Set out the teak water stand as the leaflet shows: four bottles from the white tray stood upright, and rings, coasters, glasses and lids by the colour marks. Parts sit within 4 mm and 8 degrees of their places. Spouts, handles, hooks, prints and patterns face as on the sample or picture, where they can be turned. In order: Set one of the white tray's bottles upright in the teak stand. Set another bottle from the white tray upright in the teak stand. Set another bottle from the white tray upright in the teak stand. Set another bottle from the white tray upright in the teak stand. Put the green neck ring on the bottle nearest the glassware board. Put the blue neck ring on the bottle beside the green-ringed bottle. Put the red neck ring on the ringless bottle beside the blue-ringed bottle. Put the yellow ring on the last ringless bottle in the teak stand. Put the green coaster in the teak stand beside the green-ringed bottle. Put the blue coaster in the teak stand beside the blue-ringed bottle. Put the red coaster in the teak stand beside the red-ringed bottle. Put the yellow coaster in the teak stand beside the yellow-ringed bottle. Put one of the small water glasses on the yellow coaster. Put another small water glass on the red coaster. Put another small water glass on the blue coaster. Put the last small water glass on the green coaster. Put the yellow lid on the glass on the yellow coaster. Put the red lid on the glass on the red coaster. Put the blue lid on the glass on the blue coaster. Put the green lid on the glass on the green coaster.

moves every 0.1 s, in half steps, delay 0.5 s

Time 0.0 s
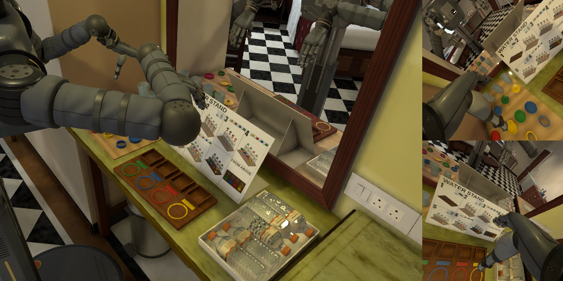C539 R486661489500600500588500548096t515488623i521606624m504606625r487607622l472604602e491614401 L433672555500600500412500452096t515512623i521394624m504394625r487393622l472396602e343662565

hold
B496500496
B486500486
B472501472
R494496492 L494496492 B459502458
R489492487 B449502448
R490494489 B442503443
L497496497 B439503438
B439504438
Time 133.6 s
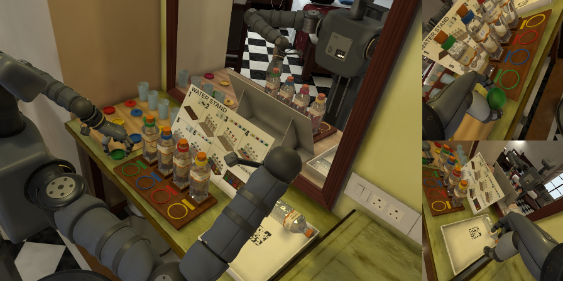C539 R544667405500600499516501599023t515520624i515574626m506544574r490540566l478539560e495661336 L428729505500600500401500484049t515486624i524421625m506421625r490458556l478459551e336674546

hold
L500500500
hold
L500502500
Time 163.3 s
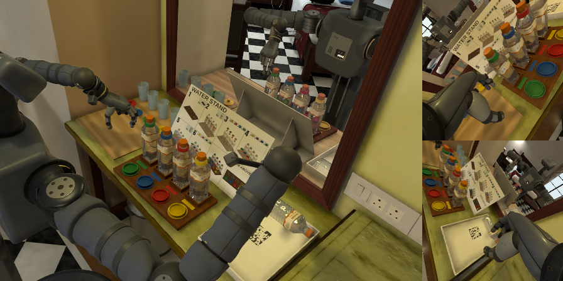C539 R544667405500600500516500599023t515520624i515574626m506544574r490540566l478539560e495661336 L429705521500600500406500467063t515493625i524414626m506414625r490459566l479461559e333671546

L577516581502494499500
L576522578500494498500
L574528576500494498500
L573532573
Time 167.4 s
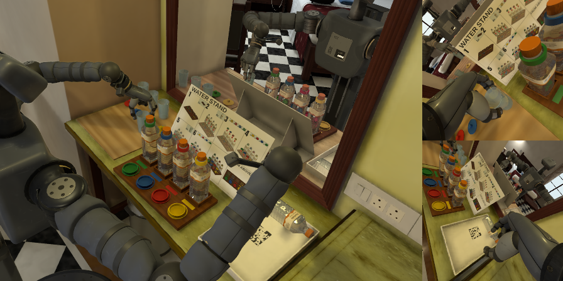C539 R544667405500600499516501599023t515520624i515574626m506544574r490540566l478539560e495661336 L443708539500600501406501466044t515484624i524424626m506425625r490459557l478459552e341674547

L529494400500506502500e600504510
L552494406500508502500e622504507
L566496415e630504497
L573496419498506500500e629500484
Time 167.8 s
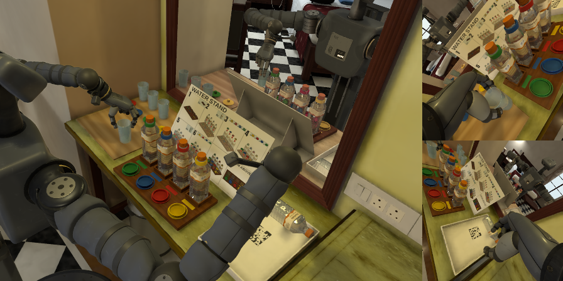C539 R544667405500600499516501599023t515520624i515574626m506544574r490540566l478539560e495661336 L429708521500600501404500470044t515484624i524424626m506425625r490458556l478458551e332673545

L573496421498506500500
L575496422500506500500
L575498422500506500500
L576502424500506498500
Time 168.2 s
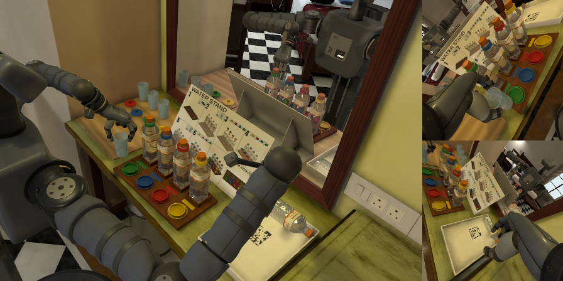C539 R544667405500600499516501599023t515520624i515574626m506544574r490540566l478539560e495661336 L433707499499600500403500475044t515484624i524424626m506425625r490457556l478458551e351673547

L576508426500506498500
L575514428500506498500e584500442
L577518430498506500500e577500439
L578522433499504498500
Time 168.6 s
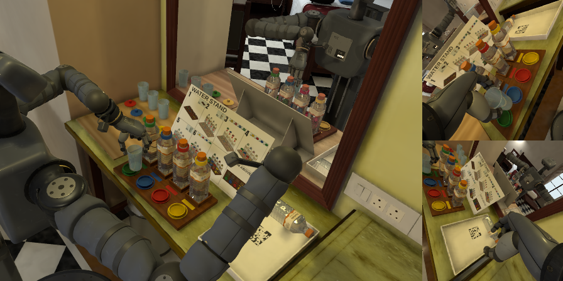C539 R544667405500600499516501599023t515520624i515574626m506544574r490540566l478539560e495661336 L449706482499600500402499479044t515484624i524424626m506425625r490457556l478458551e378673542

L575528436500504498500e563494437
L565526446e550482446
L551520461e535490459
L530514477e521500472
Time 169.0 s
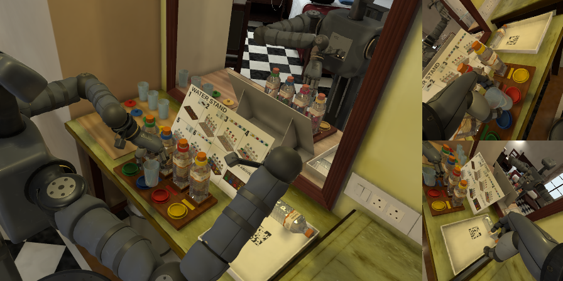C539 R544667405500600499516501599023t515520624i515574626m506544574r490540566l478539560e495661336 L466708466499600501401499484044t515484624i524424626m506425625r490457556l478458551e399674530

L515508489e509500488
hold
hold
hold
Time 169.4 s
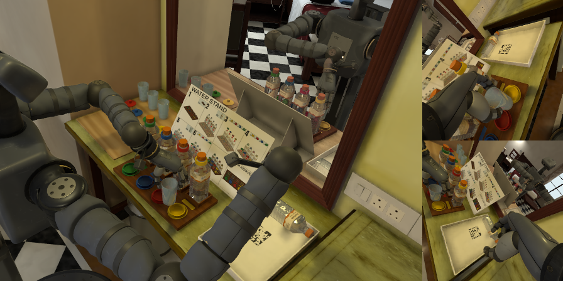C539 R544667405500600499516501599023t515520624i515574626m506544574r490540566l478539560e495661336 L482714453499600501401499487044t515484624i524424626m506425625r490457556l478458551e413672517

hold
L504506501
L508512502
L504514499
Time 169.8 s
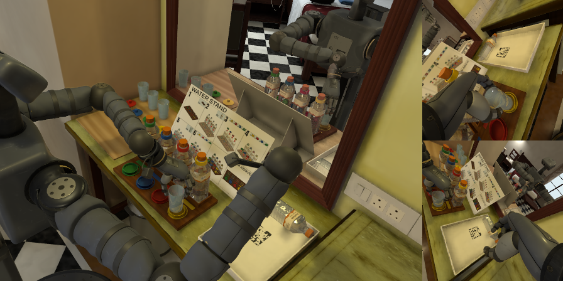C539 R544667405500600499516501599023t515520624i515574626m506544574r490540566l478539560e495661336 L487716449499600501401499486044t515484624i524424626m506425625r490457556l478458551e416672512

L500514500t500486498i500507499m500507498
L500510500t500495500i500502500m500502500
L500506502t500501500i500499500m500499500
Lt500502500i500498500m500498500
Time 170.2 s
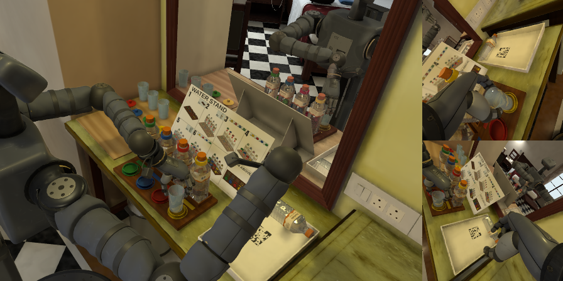C539 R544667405500600500516501599023t515520624i515574626m506544574r490540566l478539560e495661336 L487717449500600500401500486044t515484624i524424626m506425625r490457556l478458551e416672513

Lt500503500i500496500m500497500
Lt500504500i500496500m500496500
Lt500505500i500494500m500493500r500500503l500502504
Lt500503500r500501504l500501503
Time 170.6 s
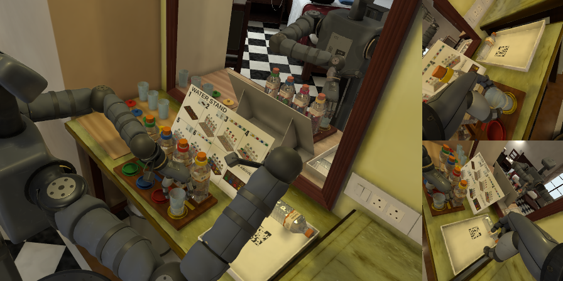C539 R544667405500600500516501599023t515520624i515574626m506544574r490540566l478539560e495661336 L488720449500600500401500486045t515484624i524424626m506425626r490457556l478458551e416674512

Lr500502507l501502506
L500496500r500501504l500500503
L500482500r500500504l500500503
L500464500r500500502l500500502
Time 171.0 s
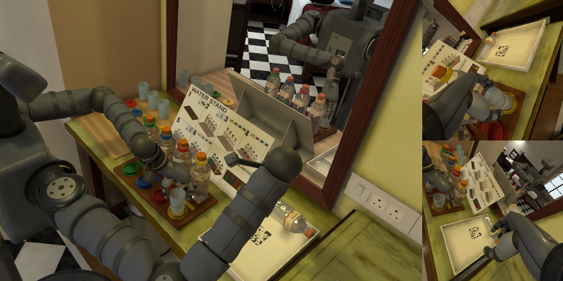C539 R544667405500600500516501599023t515520624i515574626m506544574r490540566l478539560e495661336 L488720449500600500401500486053t515488625i524420626m506421626r490457556l478458551e416674512

L498436508500498500500r500500502e501446506
L496412516r500500502e496400509
L495398521500496500500r500500502l501500501e484380515
L493396529500494500500e477388511
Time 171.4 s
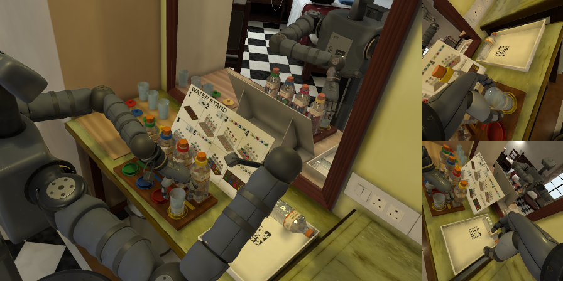C539 R544667405500600499516501599023t515520624i515574626m506544574r490540566l478539560e495661336 L488720449500600500401500486059t515491624i524416626m506416626r490459562l478460556e416674512

L490406549500492500500r500501501e460394519
L485422570500492500500t500501500i500499500l500501501e449424533
L482444590500494500500e443466548
L479468602500494502500e441494556
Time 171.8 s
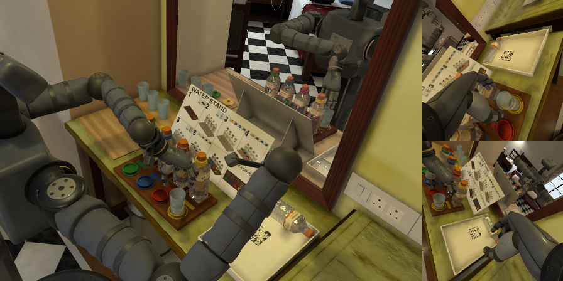C539 R544667405500600500516501599023t515520624i515574626m506544574r490540566l478539560e495661336 L487705451500600500401500485060t515491625i524416626m506416626r490459565l478460558e416663514

L478486608500494502500e439504555
L478496608500494500500m500499500
L478502608500494500500
L478502608500494500500i500499500
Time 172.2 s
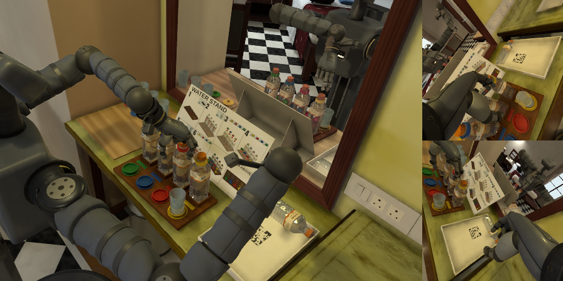C539 R544667405500600500516500599023t515520624i515574626m506544574r490540566l478539560e495661336 L485686463500600501402500480060t515491625i524416626m506416626r490460566l479461559e408641518

L478502608500494500500
L478502608500494500500
L478502608500494500500e444510527
L478500608502494500500t500501500m500499500
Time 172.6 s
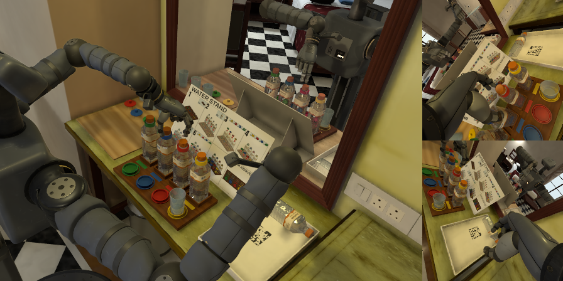C539 R544667405500600500516501599023t515520624i515574626m506544574r490540566l478539560e495661336 L480683486500600500403500475061t515491625i524415626m506415626r490460566l478461560e395641530

L478502608502494500500
L478506608500492500500
L480512608500492500500
L480518606500494500500i499499500
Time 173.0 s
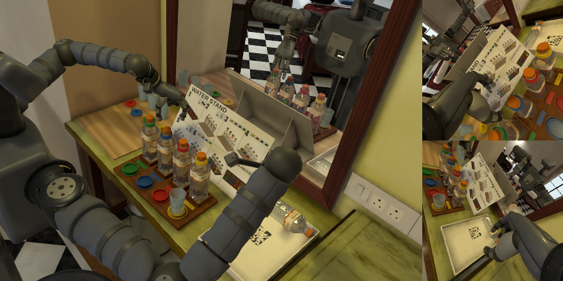C539 R544667405500600500516500599023t515520624i515574626m506544574r490540566l478539560e495661336 L475683510500600500404500471062t515491625i524415626m506415626r490460566l478461560e382646538

L479528604500494500500e467518510
L480536600500494500500
L479546596502494500500
L479556594502494500500
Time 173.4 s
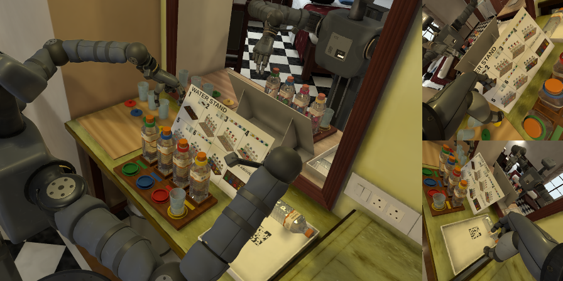C539 R544667405500600500516500599023t515520624i515574626m506544574r490540566l478539560e495661336 L471684533500600500406500466063t515492625i524415626m506414626r490460566l478461560e371649543

L482562590500494498500
L482564588500494498500
L483564586500494500500
L484562583502496500500e508526500
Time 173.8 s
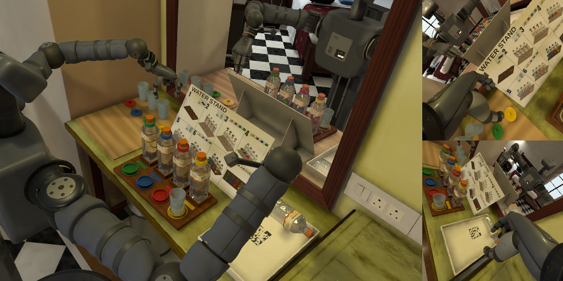C539 R544667405500600500516500599023t515520624i515574626m506544574r490540566l478539560e495661336 L466691555499600500407499462063t515492625i523414626m506414626r490460566l478461560e365653545

L485554568
L489540555
L492524533500498500500
L496512516
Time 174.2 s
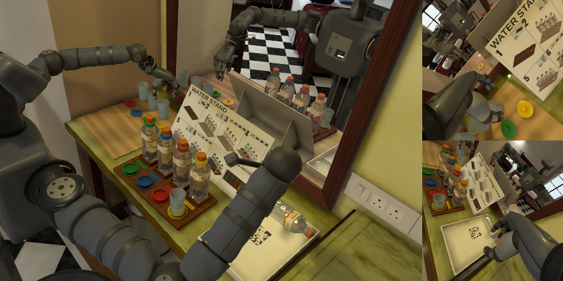C539 R544667405500600500516501599023t515520624i515574626m506544574r490540566l478539560e495661336 L462704575500600500409500458063t515492625i523414626m506414626r490460566l478461560e362661546

hold
L500500500
L500500500
hold
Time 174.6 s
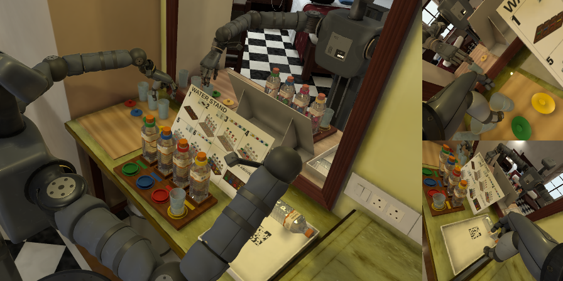C539 R544667405500600499516501599023t515520624i515574626m506544574r490540566l478539560e495661336 L459715589499600500410499457063t515492625i523414626m506414626r490460566l478461560e365667546

L500502500
L500514500
L500528500
L500534500
L500530500t500496500i500503500m500504500
L498520500t500490500i500510500m500510500
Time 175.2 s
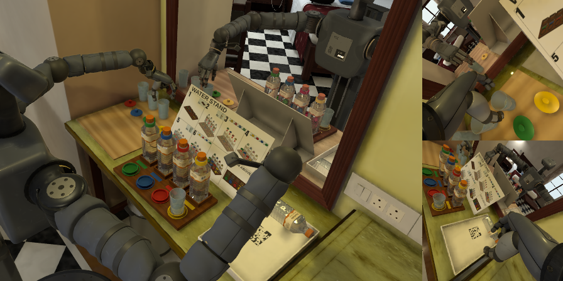C539 R544667405500600499516501599023t515520624i515574626m506544574r490540566l478539560e495661336 L459716590499600500410499457063t515492625i523414626m506414626r490460566l478461560e365668546

L498508500t500490500i500510500m500505500
Lt500496500i500504500m500505500
L500500500t500501500i500500499
Lt501495499i500503499m500504499r500500499l501500499
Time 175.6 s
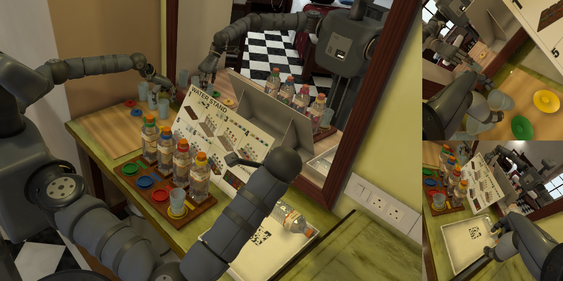C539 R544667405500600499516501599023t515520624i515574626m506544574r490540566l478539560e495661336 L459721590499600500410499457063t515492625i523414626m506414626r490460566l478461560e366670546

Lt501487498i500507499m500507498r500500497l501500497
L498498500t501484497i500508499m500508498
L497486495r500500497l501500497
L491470485500502500500t501483497i499510499m500510498r500500497l501500497
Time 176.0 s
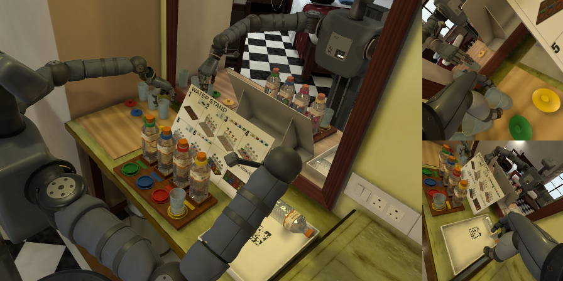C539 R544667405500600500516501599023t515520624i515574626m506544574r490540566l478539560e495661336 L459723590499600500410499457048t515485625i523422626m506422626r490460566l478461560e365671546

L480450464500504498500r500500497
L464440444500506498500r500500497l500500498e437464511
L455448425500506500500r500500497l500500498
L452464412500506502500
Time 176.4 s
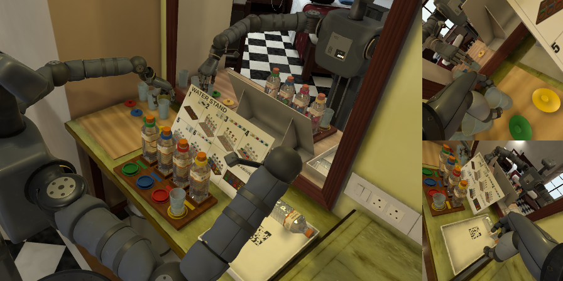C539 R544667405500600499516501599023t515520624i515574626m506544574r490540566l478539560e495661336 L459724590499600500410499457044t515483624i524423625m506423625r490460564l479461557e365671546

L453478406498506501500
L453486406498508500500r500499498l500499499
L451492406500508500500
L450494403500506502500
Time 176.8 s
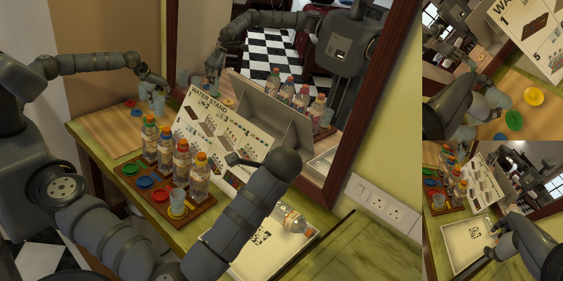C539 R544667405500600499516501599023t515520624i515574626m506544574r490540566l478539560e495661336 L453713581500600501409500460044t515483624i524424625m506424625r490460560l479461554e357667547

L452494404498506501500r499499499l500499499e452494492
L454494404498506500500e457492491
L454496404498506500500e463494491
L454496402498508501500r500498499l500499499e469498492
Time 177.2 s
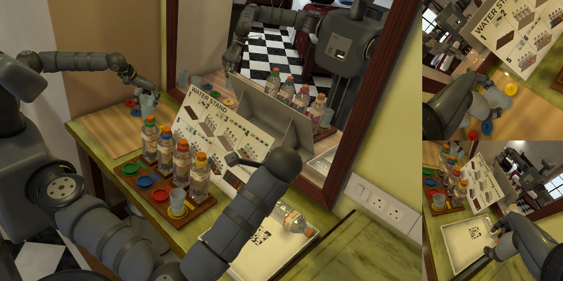C539 R544667405500600499516501599023t515520624i515574626m506544574r490540566l478539560e495661336 L443709561500600501407500464044t515483624i524424625m506424625r490460558l479460552e342664547

L458496401500508502500e481498495
L467494401500508502500e494492499
L486494398498508500500
L505494396498508501500
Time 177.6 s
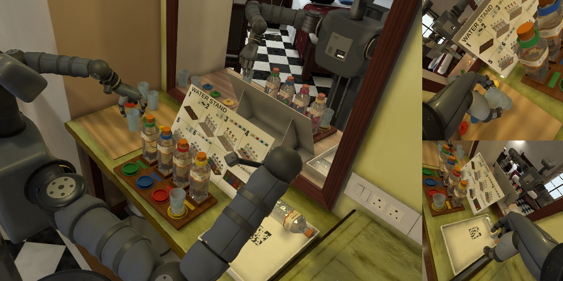C539 R544667405500600499516501599023t515520624i515574626m506544574r490540566l478539560e495661336 L433708541500600501405501468044t515483624i524424625m506424625r490459557l478459551e331663546

L532496405500506502500
L554496412500506500500
L570500418500506500500e630494507
L574506424500506500500e631494495
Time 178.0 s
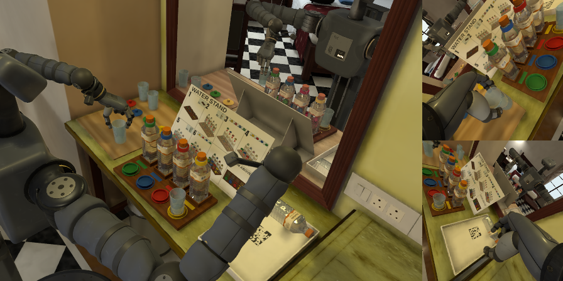C539 R544667405500600499516501599023t515520624i515574626m506544574r490540566l478539560e495661336 L425707519500600501404500473044t515483624i524424625m506424625r490457556l478458551e326662544

L576510426500506500500e625496485
L575514428498508500500
L575516430500506500500
L575520430500506500500
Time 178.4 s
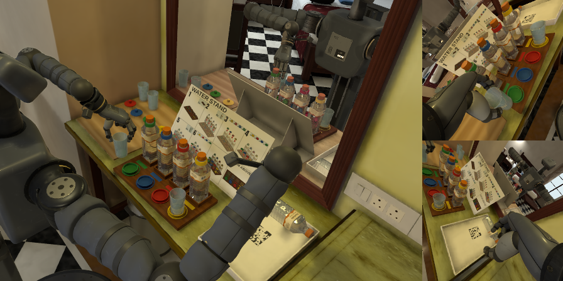C539 R544667405500600499516501599023t515520624i515574626m506544574r490540566l478539560e495661336 L433707499500600500402500478044t515483624i524424625m506424625r490457556l478458551e344661547

L575520430500506498500
L572520433e588512452
L561516445498502500500e571506456
L545512458498502500500e547506466
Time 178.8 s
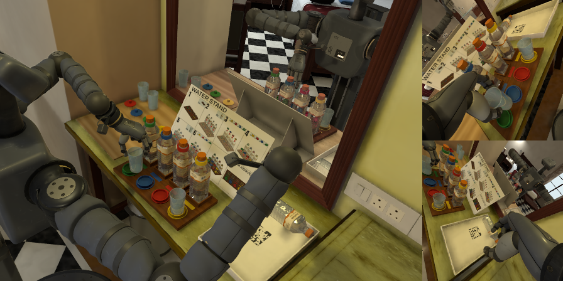C539 R544667405500600499516501599023t515520624i515574626m506544574r490540566l478539560e495661336 L449710483499600500401499483044t515483624i524424625m506424625r490457556l478458551e372661544

L527506476
L513502489500500498500
hold
L500500500
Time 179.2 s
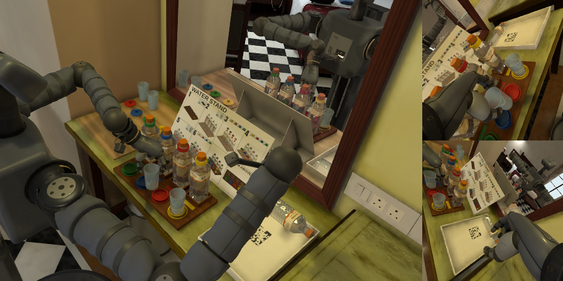C539 R544667405500600499516501599023t515520624i515574626m506544574r490540566l478539560e495661336 L465714469499600500401499486044t515483624i524424625m506424625r490457556l478458551e394664534

hold
hold
L501504502
L503512505
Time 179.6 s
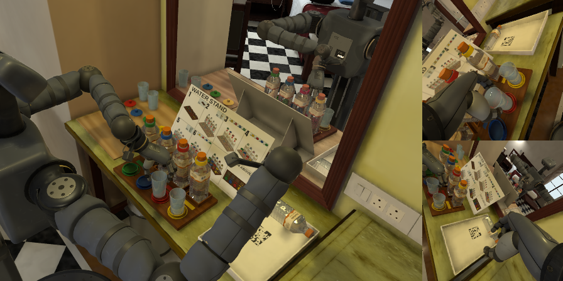C539 R544667405500600499516501599023t515520624i515574626m506544574r490540566l478539560e495661336 L471716464499600500401499487044t515483624i524424625m506424625r490457556l478458551e402665529

L503514505
L501514502t500487498i499507499m500507499
L500510500t500496500i500502500m500502500
Lt500501500i500499500m500499500
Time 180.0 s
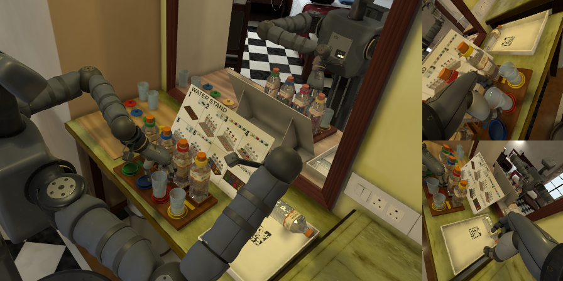C539 R544667405500600499516501599023t515520624i515574626m506544574r490540566l478539560e495661336 L471716464500600500401500487044t515483624i524424625m506424625r490457556l478458551e402665529

L498500500t500502500i500498500m500498500
Lt500503500i500496500m500497500
Lt500504500i500496500m500496500
L500500500t500505500i500494500m500494500r500500503l500502504
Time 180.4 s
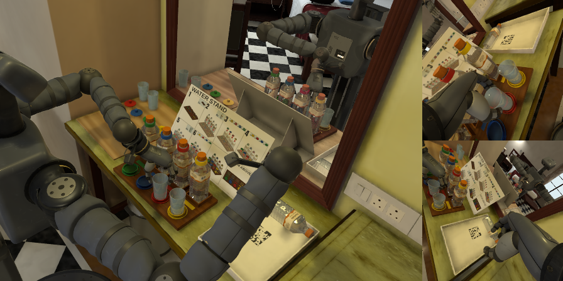C539 R544667405500600499516501599023t515520624i515574626m506544574r490540566l478539560e495661336 L472720465499600500401499487044t515483624i524424625m506424626r490457556l478458551e401667529

Lr500501504l500501503
Lt500502500r500502507l501502506
L500498500r500501504l501501503
L500484500r500499503l500500502
L500464502r500500502l500500502
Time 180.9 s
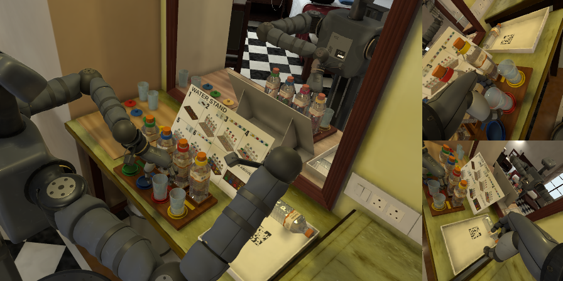C539 R544667405500600499516501599023t515520624i515574626m506544574r490540566l478539560e495661336 L471720464500600500401500487051t515487624i524420626m506421626r490457556l478458551e401668529

L493438511500498500500l501501502
L488418522500496500500l501501503e483448512
L486404532500494500500r500500502e473442518
L482402539500494500500t500501500i500499500m500499500r500500502e467444519
